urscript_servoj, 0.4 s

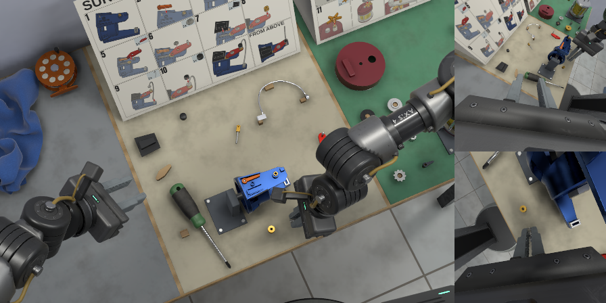R joints 78 16 -101 120 -67 -23 -70, 382 -33 35, 5 27 -96, 98 -19 0, 7. L joints 113 62 -125 118 -29 13 -101, 504 248 213, 24 -66 -71, -94 -34 0, 30. Torso joints 741. Base. Camera 152 192 1372, 29 -10 -95, -36 -93 -1
servoj([1.3640, 0.2748, -1.7658, 2.0930, -1.1763, -0.4049, -1.2292]) # right
rq_move(239) # right
servoj([1.9671, 1.0906, -2.1751, 2.0674, -0.4997, 0.2317, -1.7553]) # left
rq_move(186) # left
set_torso([0.741])
set_base([0.000, 0.000, 0.0000])

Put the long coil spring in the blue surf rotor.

servoj([1.5957, 0.2674, -1.7328, 2.2352, -1.1923, -0.2099, -1.0779]) # right
rq_move(245) # right
servoj([1.9490, 1.0894, -2.1804, 2.0623, -0.4869, 0.2237, -1.7689]) # left
set_torso([0.748])
set_base([0.000, 0.000, -0.0002])
